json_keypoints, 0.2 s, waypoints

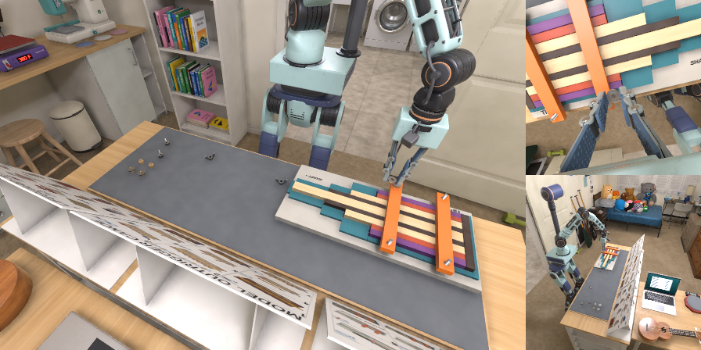R 365 379 124, 0 -1 -100, 2 -100 1, 23. Base. Camera 949 273 610, -64 -31 -71, -42 91 -1
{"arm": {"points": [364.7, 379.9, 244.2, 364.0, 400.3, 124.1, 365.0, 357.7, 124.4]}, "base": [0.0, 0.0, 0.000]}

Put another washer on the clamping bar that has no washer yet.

{"arm": {"points": [343.0, 478.3, 243.1, 342.9, 488.1, 123.1, 343.4, 468.1, 123.1]}, "base": [0.1, -0.7, 0.000]}
